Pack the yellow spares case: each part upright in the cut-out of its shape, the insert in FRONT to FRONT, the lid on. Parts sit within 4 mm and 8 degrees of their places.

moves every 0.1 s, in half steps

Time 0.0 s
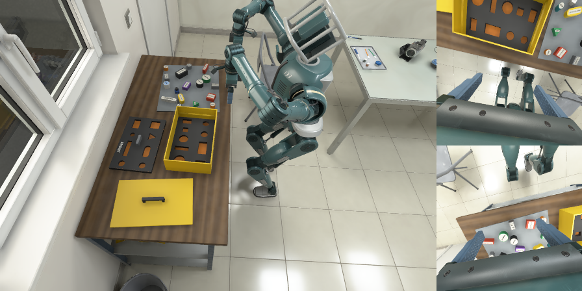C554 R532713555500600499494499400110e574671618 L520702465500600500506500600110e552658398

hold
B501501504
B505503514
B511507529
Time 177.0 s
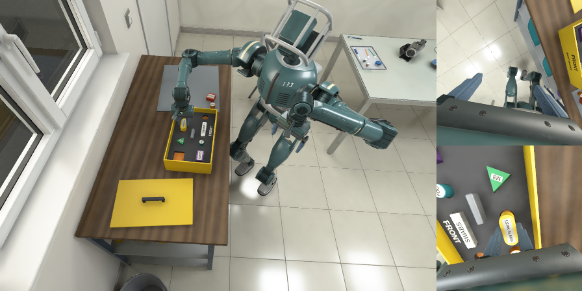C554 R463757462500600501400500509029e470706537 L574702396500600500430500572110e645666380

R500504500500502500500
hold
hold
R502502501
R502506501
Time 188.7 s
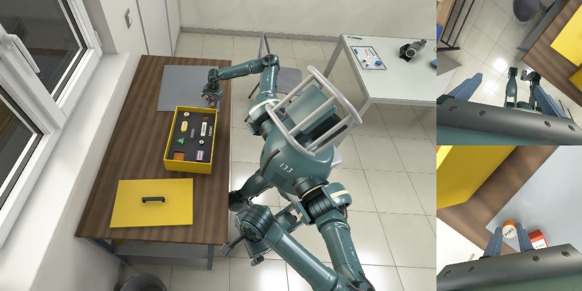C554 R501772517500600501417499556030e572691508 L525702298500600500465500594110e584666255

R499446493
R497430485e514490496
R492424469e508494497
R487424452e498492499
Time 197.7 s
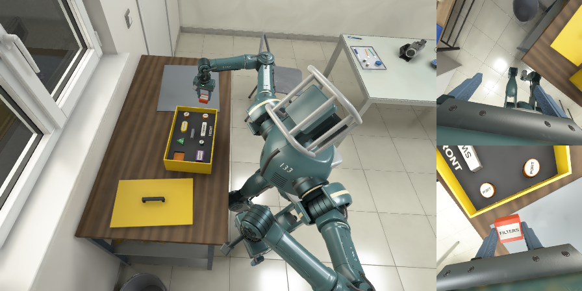C554 R488748502500600501404500527049e564689509 L525702298500600500465500594110e584666255

R466498396498494499500e446506503
R466500396498492499500e440510502
R465500396499492502500e435514500
R465500396499494502500
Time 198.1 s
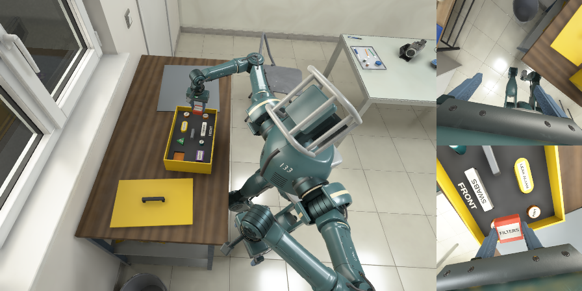C554 R481748482500600501403500522049e552691509 L525702298500600500465500594110e584666255

R465500396500494500500
R465500398500494500500
R465500398500494500500
R465500398500494500500
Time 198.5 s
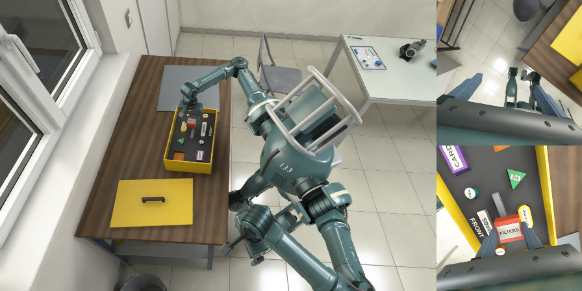C554 R472748457501600501402500518049e532695506 L525702298500600500465500594110e584666255

R464502397499494502500
R465502398499494502500
R466504396497492501500
R466506401e416516440
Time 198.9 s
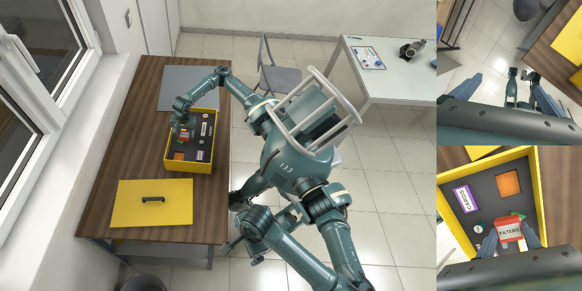C554 R465749434500600500401500513049e512701496 L525702298500600500465500594110e584666255

R468508406500494500500
R473512423
R479518437500496500500
R486524459
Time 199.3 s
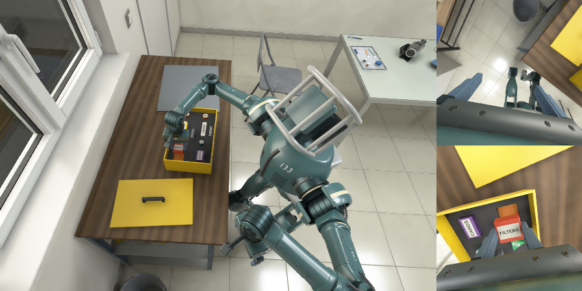C554 R459752419501600501400500510049e498704484 L525702298500600500465500594110e584666255

R491530475499498502500
R497526489
R499518497
hold
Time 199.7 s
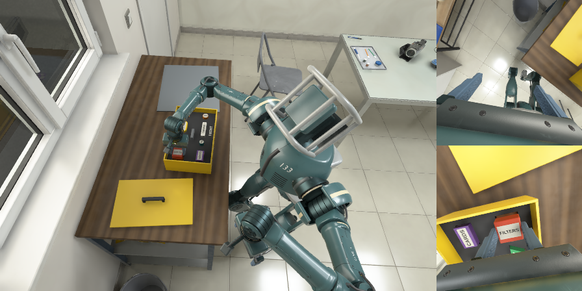C554 R459757416500600500400500509049e496706482 L525702298500600500465500594110e584666255

R500502500
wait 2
R501504498498498499500
R503508499
R502512501
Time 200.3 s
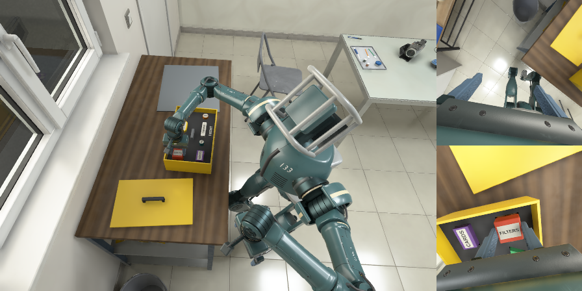C554 R459758416500600500400500508049e497706482 L525702298500600500465500594110e584666255

R500512500
R500514500
R500516500
R500514500
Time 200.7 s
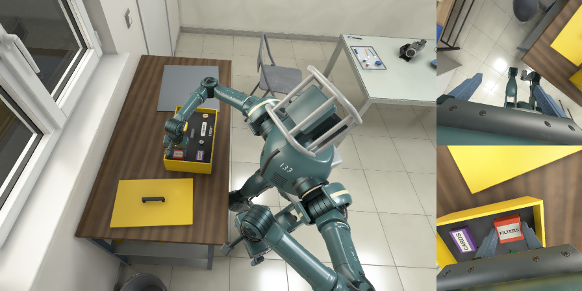C554 R459761416500600500400500508049e497707482 L525702298500600500465500594110e584666255

R500510500
hold
hold
hold
hold
